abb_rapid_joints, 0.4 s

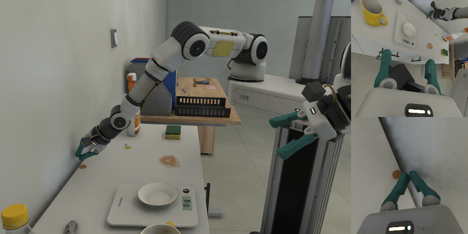R joints 3 77 -25 77 29 -9 -77, 583 -441 47, 50 -50 -71, 50 -50 71, 0. L joints 7 21 -13 129 -104 -60 -117, 421 142 260, 32 -73 -61, -70 -62 37, 72. Torso joints 742. Camera 919 363 464, -65 -69 -32, -73 68 3
T_ROB_R: MoveAbsJ [3.2,76.9,-25.4,76.8,29.2,-8.7,-76.9], vmax, fine, tool0;
T_ROB_R: g_MoveTo 0.0;
T_ROB_L: MoveAbsJ [7.0,21.2,-12.9,129.4,-104.1,-59.7,-116.9], vmax, fine, tool0;
T_ROB_L: g_MoveTo 72.0;
Set_torso [741.9];

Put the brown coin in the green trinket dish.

T_ROB_R: MoveAbsJ [4.1,83.3,-25.6,70.8,30.0,-9.3,-75.8], vmax, fine, tool0;
T_ROB_R: g_MoveTo 0.1;
